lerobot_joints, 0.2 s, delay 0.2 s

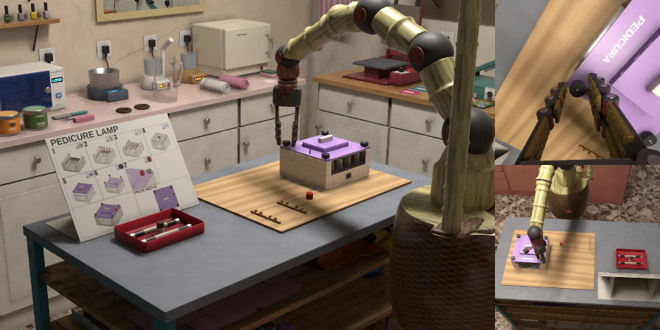R joints 15 38 21 61 0 59 -138, 744 -192 140, 1 -1 -100, -84 -54 0, 35. Torso joints 264. Base. Camera -692 1731 844, 61 -73 -31, -77 -64 0
{"j1.pos": 15.1, "j2.pos": 38.1, "j3.pos": 20.7, "j4.pos": 61.1, "j5.pos": -0.1, "j6.pos": 59.3, "j7.pos": -137.6, "grip.pos": 27, "t1.pos": 264.1, "forward.pos": 0.0, "left.pos": 0.0, "turn_left.pos": 0.0}

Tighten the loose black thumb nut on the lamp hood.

{"j1.pos": 15.2, "j2.pos": 38.2, "j3.pos": 20.6, "j4.pos": 60.9, "j5.pos": 0.1, "j6.pos": 59.5, "j7.pos": -147.6, "grip.pos": 14, "t1.pos": 264.1, "forward.pos": 0.0, "left.pos": 0.1, "turn_left.pos": 0.0}
